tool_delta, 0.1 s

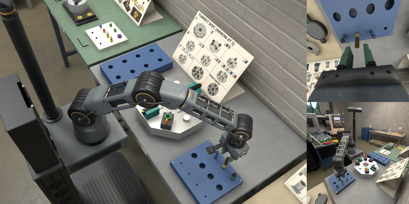R 313 998 542, 0 100 0, -52 0 85, 30. Base. Camera 1153, 1 78 62, 100 -2 0

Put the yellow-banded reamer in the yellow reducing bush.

R499497508501500500500 B500500500
